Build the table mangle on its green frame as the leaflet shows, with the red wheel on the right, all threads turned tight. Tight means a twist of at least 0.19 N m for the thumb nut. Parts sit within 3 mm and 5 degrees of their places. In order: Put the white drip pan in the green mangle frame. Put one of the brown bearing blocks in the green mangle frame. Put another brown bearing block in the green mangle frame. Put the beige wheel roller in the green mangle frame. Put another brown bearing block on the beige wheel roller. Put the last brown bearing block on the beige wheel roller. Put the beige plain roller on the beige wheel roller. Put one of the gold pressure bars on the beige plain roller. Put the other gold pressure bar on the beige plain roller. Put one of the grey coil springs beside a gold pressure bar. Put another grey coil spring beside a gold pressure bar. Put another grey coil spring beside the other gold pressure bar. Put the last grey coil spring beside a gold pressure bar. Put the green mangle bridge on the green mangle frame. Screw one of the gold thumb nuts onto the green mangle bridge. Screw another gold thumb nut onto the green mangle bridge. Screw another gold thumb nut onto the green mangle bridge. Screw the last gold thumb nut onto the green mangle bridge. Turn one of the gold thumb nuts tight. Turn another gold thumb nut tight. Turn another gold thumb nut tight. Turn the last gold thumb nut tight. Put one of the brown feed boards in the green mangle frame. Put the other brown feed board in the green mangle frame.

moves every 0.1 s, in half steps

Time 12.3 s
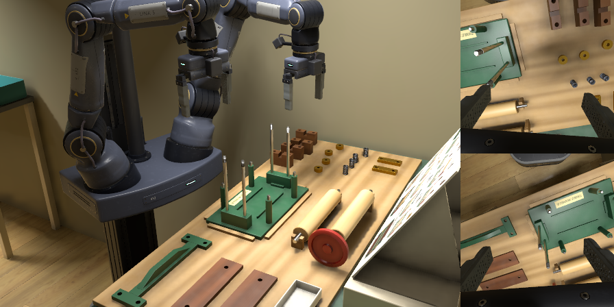C525 R482603523500600500576500565110e413554558 L545618569500600500576500565110e503558636

R497498501 L497498501
R497494501 L497492501
R497480501e503482499 L497480501e501482498
R497464501e500464500 L497464501e501464498
R497452501e503456499 L497452501e501456498
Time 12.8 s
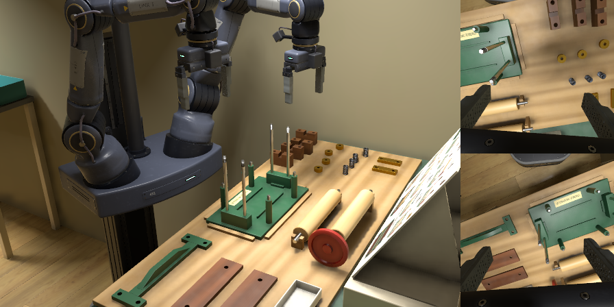C525 R482597523500600500576500565110e413551558 L545613569500600500576500565110e503554636

R497448501e503458499 L497448501e501458498
R497452501e503460499 L497452501e501460498
R497458501e502460501 L497458501e501460498
R497470501e500460500 L497470501e501460498
R497486501e500474500 L497484501e501474498
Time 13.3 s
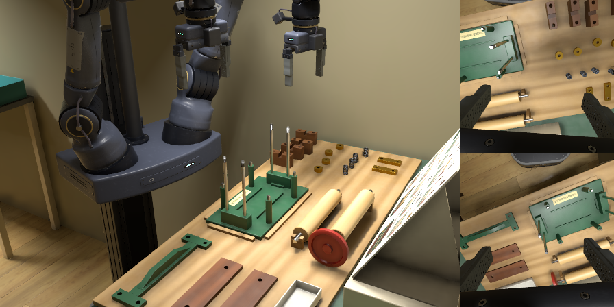C525 R482587523500600500576500565110e413539558 L545602569500600500576500565110e503543636

hold
L498500499
hold
hold
B500500501
B504496510
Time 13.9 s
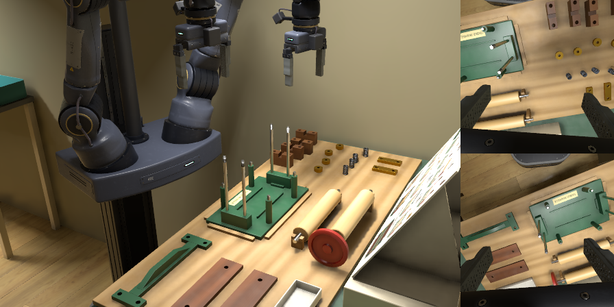C525 R482587523500600500576500565110e413538558 L545602569500600500576500566110e503542636

B511490526
B519485543
B524481555
B526479561
B525479560
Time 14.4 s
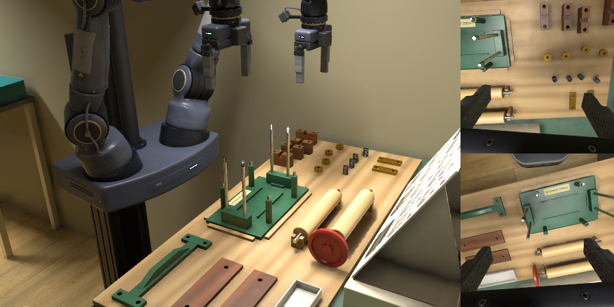C525 R498587521500600500564500577110e423538545 L552602577500600500564500577110e500542636

B522482552
B516487539
B508493521
hold
hold
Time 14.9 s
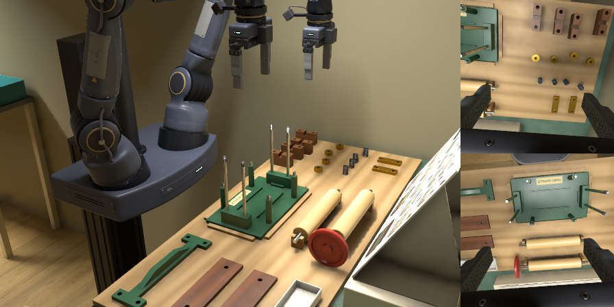C525 R508587522500600500554500584110e432538536 L556602584500600500554500584110e496542636

L497498501
hold
hold
hold
hold
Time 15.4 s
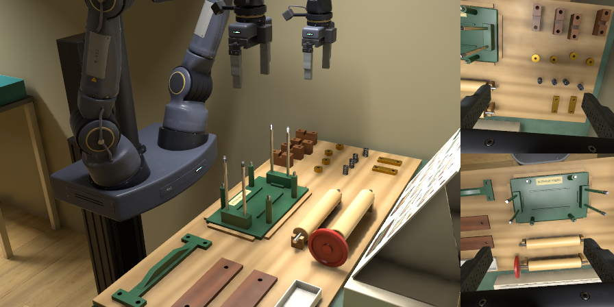C525 R508587522500600500554500584110e432538536 L556602584500600500554500584110e497542636

R497508486500506500500 L493506501499494502500
R498520469500514500496 L489516504498486504497
R498534449500524500500 L483528508499476508500
R498544434500530500494 L478534510498468510495
R500548426500534500500 L478538510497466512500
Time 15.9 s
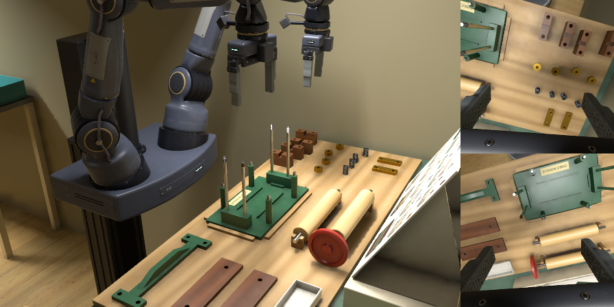C525 R509594512499600500567500574104e434539534 L553608585495600498539504592110e496542637

R500550426500536500497 L478540510497464512500
R500550426498536499500 L476540509497464512500
R500550424499534497500 L476538509497466512497
R500550424501534498500 L476538509499466513500
R500548426500534500495 L478538510499466513500
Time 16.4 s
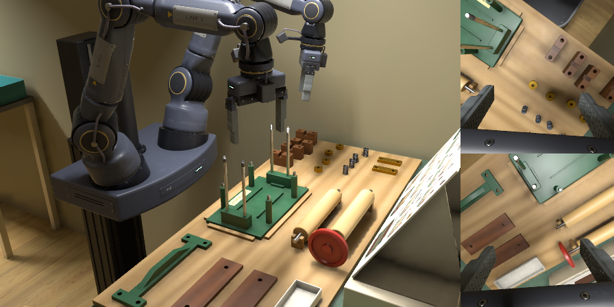C525 R510609489500600501589500545096e441542528 L547620588484598492502509600102e496542639

R499550423498536499500 L478540510497464512500
R499550423498536499500 L478540510498464510496
R500550426498534499500 L478538510498464510500
R500548426498534499495 L479538508497466512500
R500550424501536498500 L479538508497466512500
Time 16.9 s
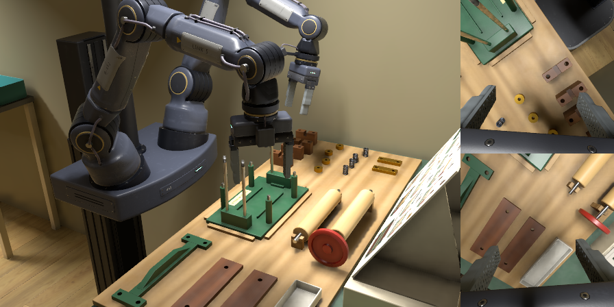C525 R510623468500600500599500513091e451550520 L541632590477596483468509594098e495542640

R500550424501534498500 L479538508497466512496
R500550424498534499500 L479538508497464512500
R500548426498534499495 L479538508497464512500
R499550428500534500500 L480538511498466510500
R500550426500536500497 L481538509498466510496
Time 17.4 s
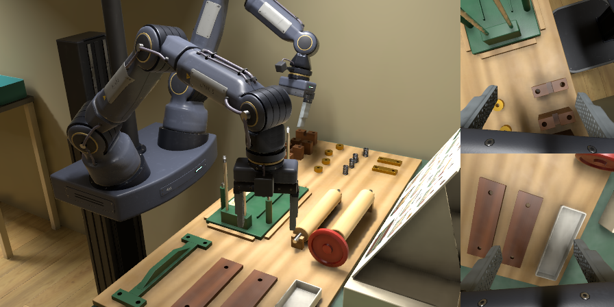C525 R511638447499600501598501479083e461563508 L536643593475593472438506578090e496542641

R500550424498536499500 L481540509497464512500
R500552426498534499500 L481542509497466512500
R500556430499532497500 L482548507498468510500
R503562434499530497500 L484554506499472508500
R504572445498524499500 L489554506498482506500
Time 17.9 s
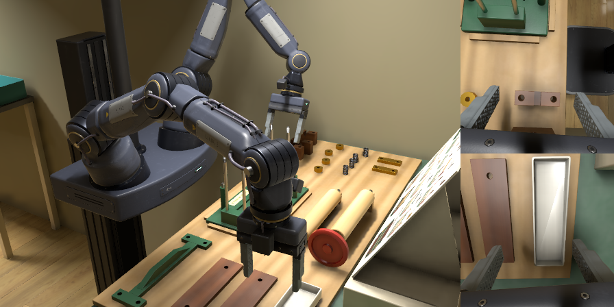C525 R512654427500600500587500450083e466584492 L532656594475589463417501556090e500544641

R505574463500516500497 L494544504498492504497
R502564479 L497526503499496502497
R501546492499502497500 L499506502500498500497
R501522498 L499498502501500498497
R497504501 L497498501501500498497
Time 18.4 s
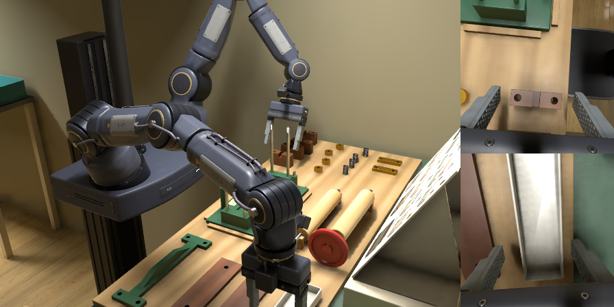C525 R513667423501600500584500446080e467598486 L532661595476589462416500554087e504546639

hold
hold
hold
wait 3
R497496503 L499498502
hold
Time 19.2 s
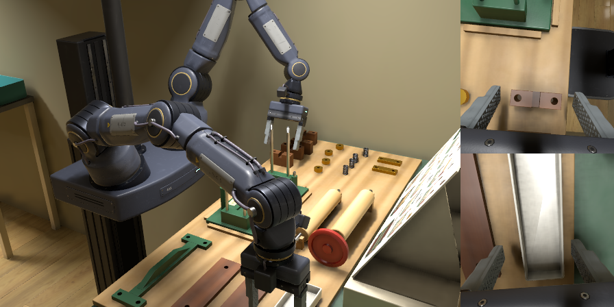C525 R513667423501600500584500446080e466597486 L532661595476589462416500554087e504546639

hold
hold
R507506505499500502500 L497498501
R513516510
R516526518
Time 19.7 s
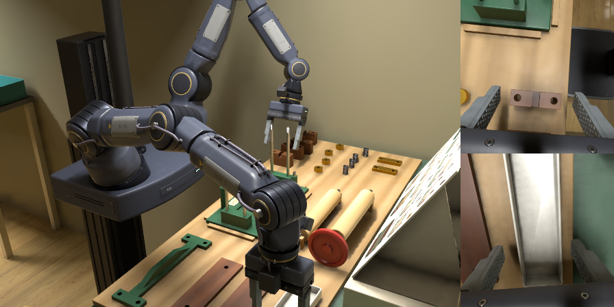C525 R515669424500600500584500446080e467599486 L531661595476589462416500554087e504546639

R518530523
R513524521
R507516514
R501508507
hold
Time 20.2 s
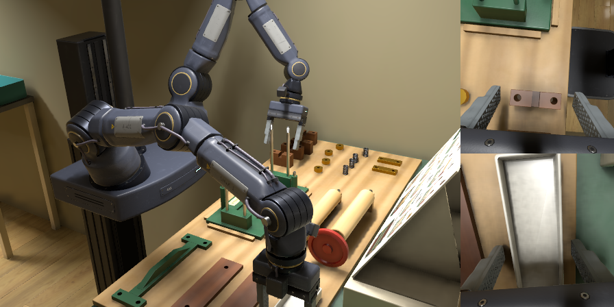C525 R518674428500600500584500446080e470600488 L531661595476589462416500554087e504546639

hold
R497498501500500500464
hold
hold
hold
hold
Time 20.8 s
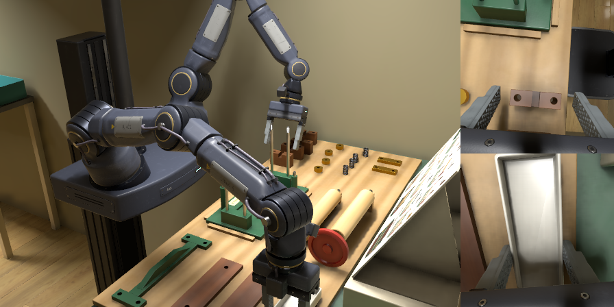C525 R518674428500600500584500446058e470600488 L531661595476589462416500554087e504546639

hold
hold
hold
R497478503
R497456503501502498500
R496426505
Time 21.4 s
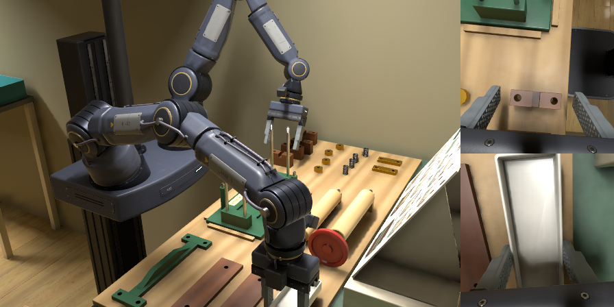C525 R517668428500600500584500445057e469597489 L531661595476589462416500554087e504546639

R494406508500500500500
R493402517e496454518
R492410527e498448530
R494426550
R493442571
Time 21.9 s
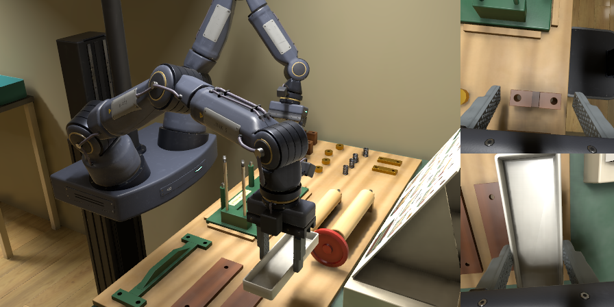C525 R516645437500600500584500445057e468581496 L531661595476589462416500554087e504546639

R493448586
R494452593
R495452596
R494452598
R493454597
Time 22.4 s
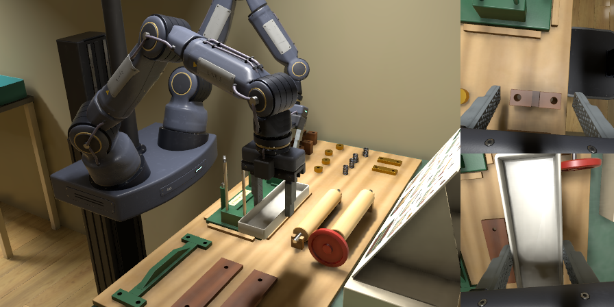C525 R515633462500600500584500445057e463560516 L531661595476589462416500554087e504546639

R493454597
R494454593
R495454596e471464562
R495464596
R495474602
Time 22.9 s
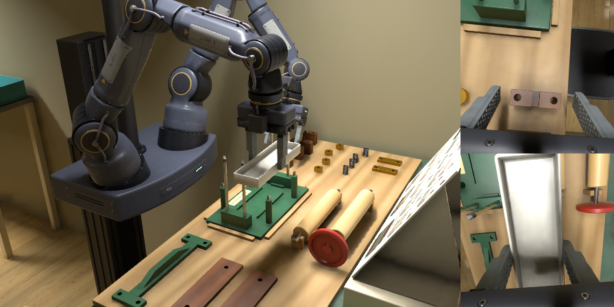C525 R514622489500600500584500445057e453548534 L531661595476589462416500554087e504546639

R493488602
R491498605
R491504605
R492504603
R492506603
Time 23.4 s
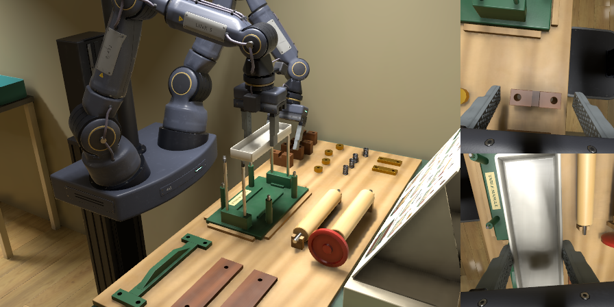C525 R512622518500600500584500445057e444542548 L531661595476589462416500554087e504546639

R491504596
R493504576
R494502554
R496500524
hold
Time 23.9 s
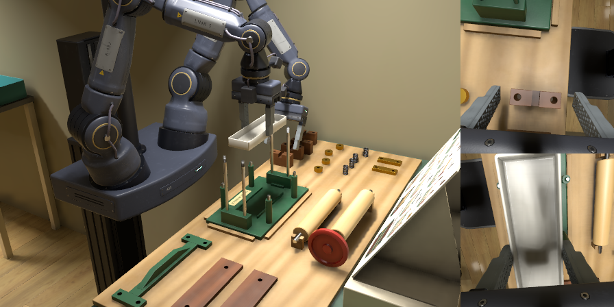C525 R511623533500600500584500445057e439541555 L532661595476589462416500554087e504546639

hold
hold
R497498501
R496508500
R494524498500498500500e508504508
R493546495
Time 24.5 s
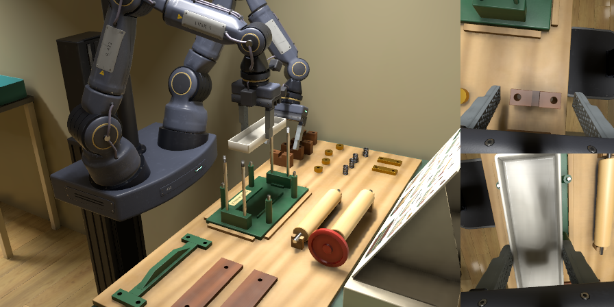C525 R511626533500600500584500446057e440542556 L531661595476589462416500554087e504546639

R496570498
R496588498
R497592501
R497594501
R498592499
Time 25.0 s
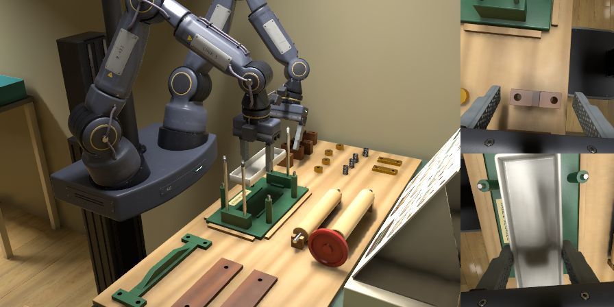C525 R511649533499600500584500446057e451547557 L532661595476589462416500554087e504546639

R496586498
R496572498
R497556501
R497542501
R498532499
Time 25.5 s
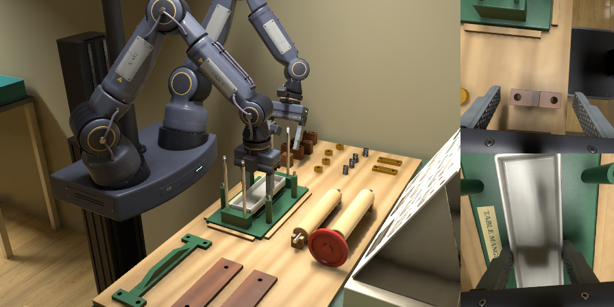C525 R511668533500600500584500446057e461554556 L532661595476589462416500554087e504546639

R496522498
R498512499
hold
hold
L498520499500502500500
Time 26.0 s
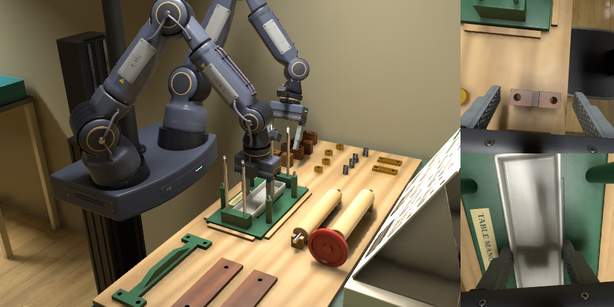C525 R511671532500600500584500446057e463555556 L531661595476589462416500554087e504546639

L499540497
L499544497
L497536501
L497522501500500500500
hold
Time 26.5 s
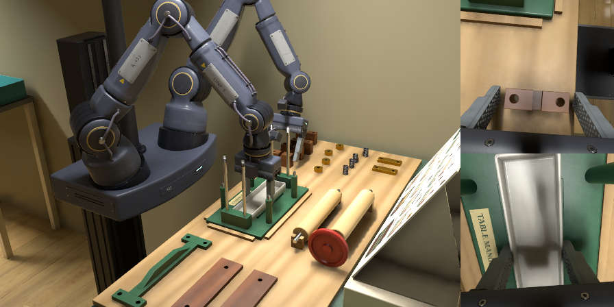C525 R511671532500600500584500446057e463555556 L532671595475589462416500555087e512551636

R496500500
R496500500500500500511 L496498500500500500469
hold
L498498499
hold
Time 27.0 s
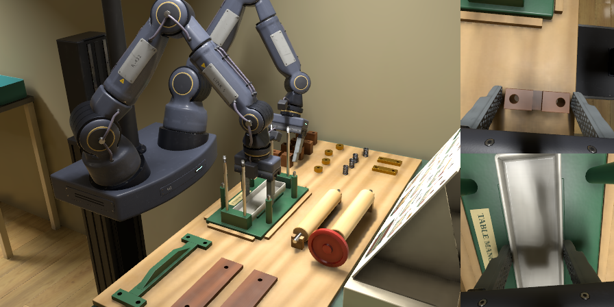C525 R511671533500600500584500446067e463555556 L532671595475589462416500555076e512551636

hold
hold
R498496499
R498480499
R498458499
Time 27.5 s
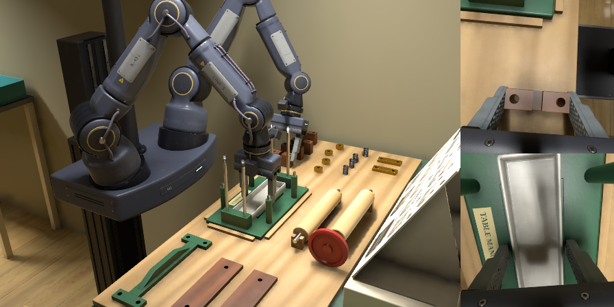C525 R511669533499600500584500446068e462555556 L532671595475589462416500555069e512551636

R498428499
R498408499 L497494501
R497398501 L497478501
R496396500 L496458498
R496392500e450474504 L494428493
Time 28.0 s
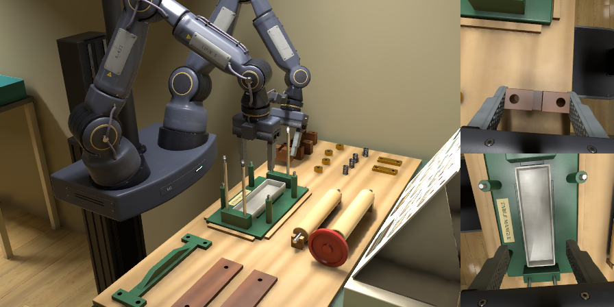C525 R511643533500600500584500446068e448545557 L531665595475589462416500554069e509548638

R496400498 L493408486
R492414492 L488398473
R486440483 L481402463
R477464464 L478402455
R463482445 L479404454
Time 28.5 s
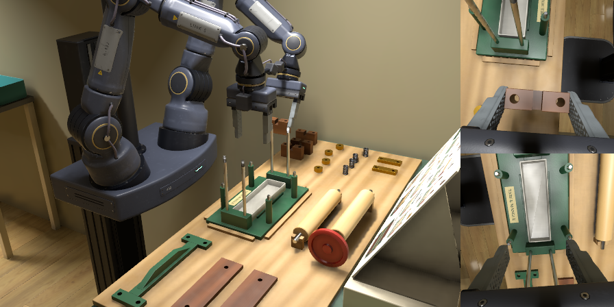C525 R507625527500600500584500446068e439541554 L528638586475589462416500554069e491541644

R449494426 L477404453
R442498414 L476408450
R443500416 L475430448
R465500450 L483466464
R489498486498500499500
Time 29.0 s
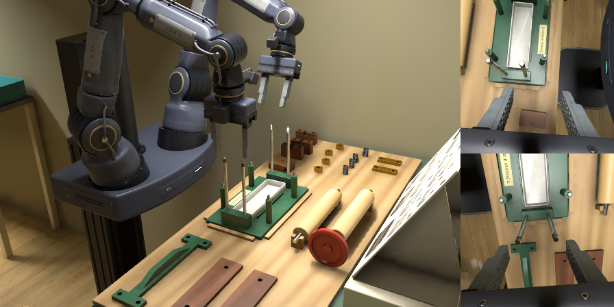C525 R495625509500600500584500446068e432538544 L523621575475589462416500554056e485540647

R499498502
hold
hold
L500512504499500502503
L504530511497502501511
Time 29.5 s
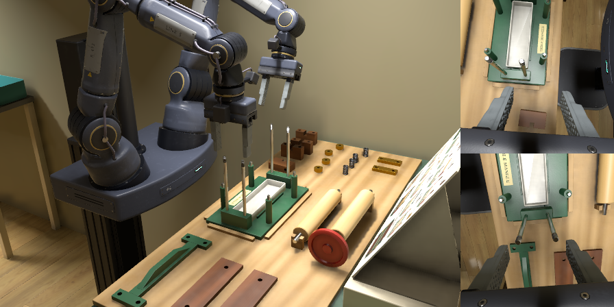C525 R496625509500600500584500446068e431538544 L524623576474589462416499555056e485540647

L509552519495502502500
L513568525491502505518
L516578529491504505500
L516580529493504506526
L515582531491504505500
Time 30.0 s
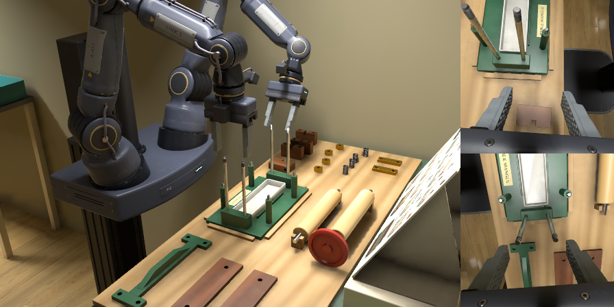C525 R496625509500600500584500446068e431538544 L528641582469585457418499557059e495542641

L515580531492502503528
L512580527494502504500
L510578522494502504500
L506560511
L500538504
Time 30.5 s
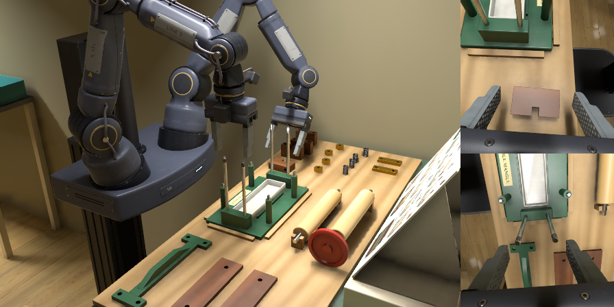C525 R496625509500600500584500446068e431538544 L531662588465581452419500559087e512550637

L497518501
hold
hold
hold
hold
L498512499500502500500
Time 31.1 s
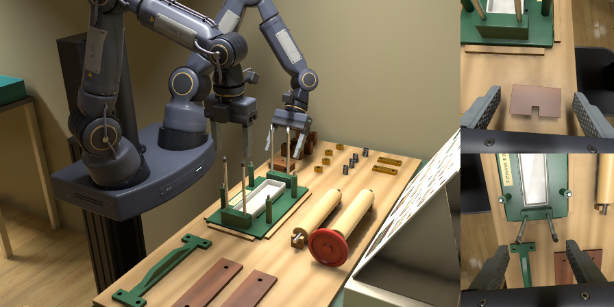C525 R496625509500600500584500446068e431538544 L531665588465581453419500559087e513551636

L498528499
L498532499
L497528501
L497526501
L497522501
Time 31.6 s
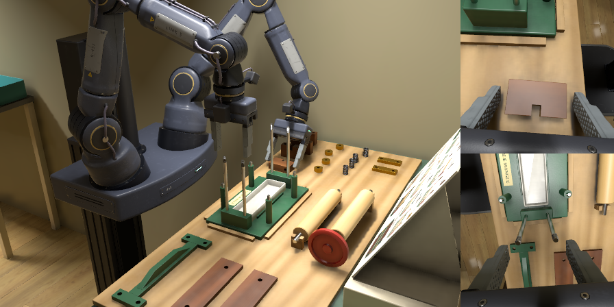C525 R496625509500600500584500446068e431538544 L531673588465581453420500560087e519556634

L498512499
hold
hold
L497498501500500500469
hold
hold
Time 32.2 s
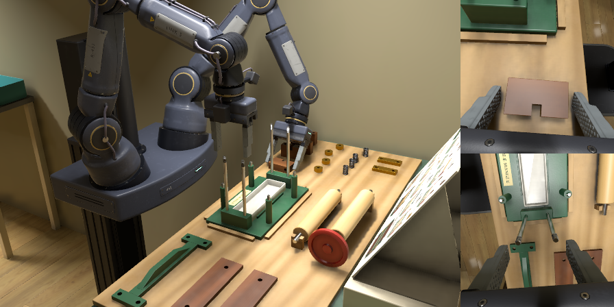C525 R496625509500600500584500446068e431538544 L531674588465581453420500560078e521557634

hold
hold
hold
hold
Le499496478
Le496494455
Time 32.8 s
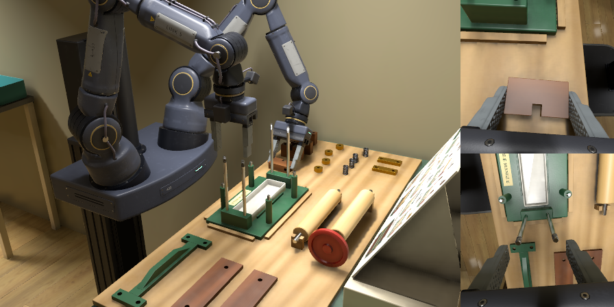C525 R496625509500600499584500446068e431538544 L531674588465581453420500560069e520557632

Le493494447
Le492496444
L498500499e493498440
Le492502438
Le490506437
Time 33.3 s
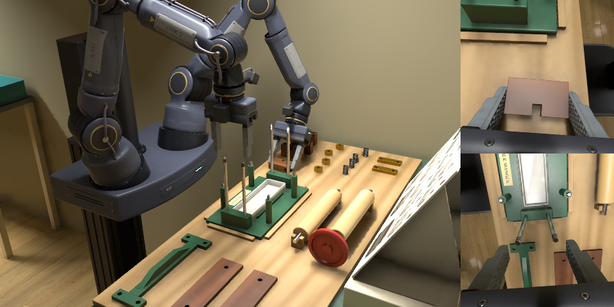C525 R496625509500600500584500446068e431538544 L531674588465581453420500560069e518556617

Le489508434
Le489512430
Le491518426
Le489522425
Le487528425
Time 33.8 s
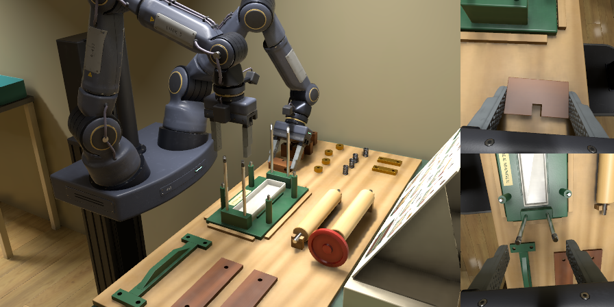C525 R496625509500600499584500446068e431538544 L531674588465581453420500560069e515560598

L497486501e483514449
L497468501e476490485
L497464501503502497500e471476501
L497468501505504493500e467474501
L497478501510508487500
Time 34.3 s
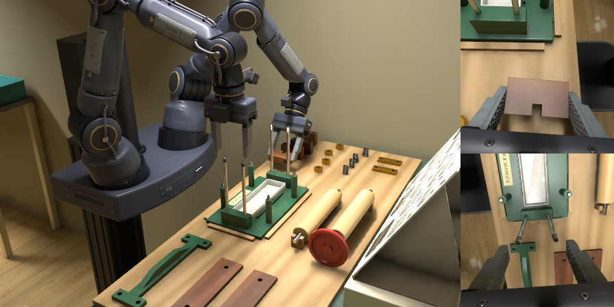C525 R496625509500600500584500446068e431538544 L531667588467584456421501561069e508558592

L497486503517512481500
L497488503520514478500
L496492505521514476500
L498494504521516476500
L498496504523516477500
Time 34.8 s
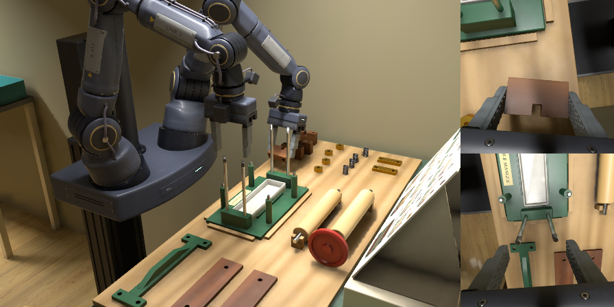C525 R496625509500600500584500446068e431538544 L531665589481595477431504572069e493552586

L498496504524514475500e434500462
L498494504522514475500
L498494504520516474500
L500496504520516474500
L500496504518516473500
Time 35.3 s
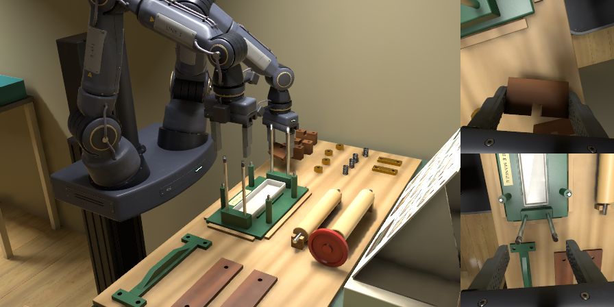C525 R496625509500600500584500446068e431538544 L531664590504600498443504582069e475552578

L498496504518514473500
L499498502516514472500
L502498501516514472500e437522475
L502498501515514471500
L500498500515516471500
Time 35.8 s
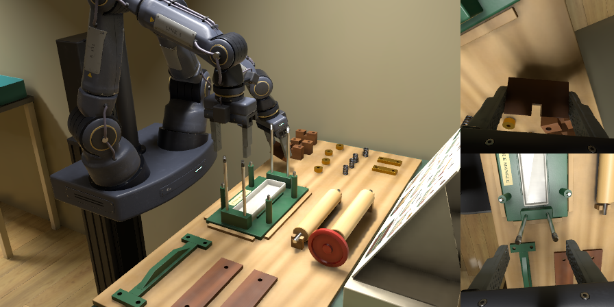C525 R496625509500600500584500446068e431538544 L532664590528596510454504589069e457556572

R497498501 L500498500513516471500
L502498501512514468500
L500500500512514468500
L500500500511516470500
L500500500511516470500
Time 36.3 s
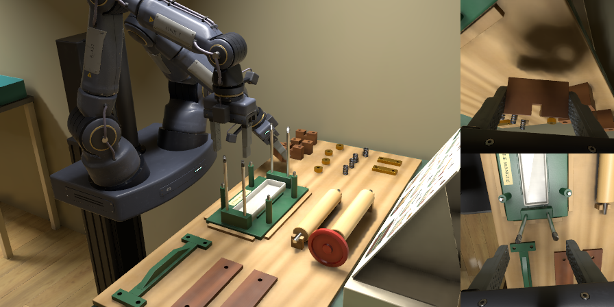C525 R495625509500600500584500446068e431538544 L532664590556582515469504595069e445560570

L500500500511514470500
L501502498511514470500
L499502497510514472500e505514485
L500506500509512475500
L500512500505510483500
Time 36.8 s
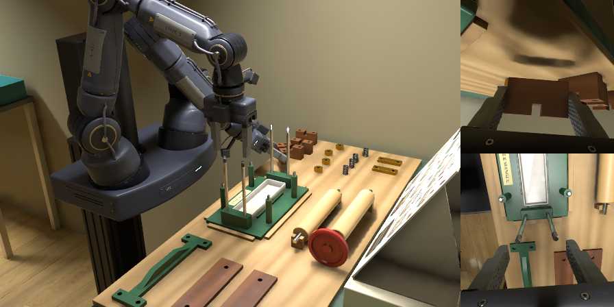C525 R495625509500600500584500446068e431537544 L532665589578561513484500599069e444565566

L498524499502506490500
L498532499
L499524502
hold
L497500501
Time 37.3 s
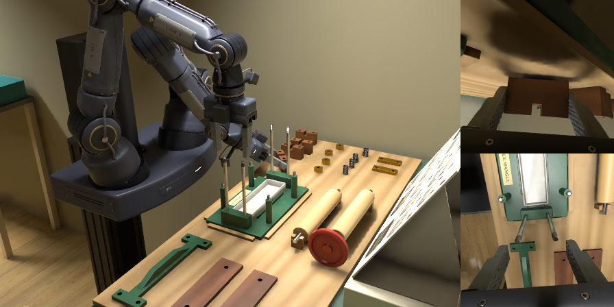C525 R495625509500600500584500446068e431537544 L532671589580559512485500599069e449570561

hold
hold
L499502502
L501506503
L501508503
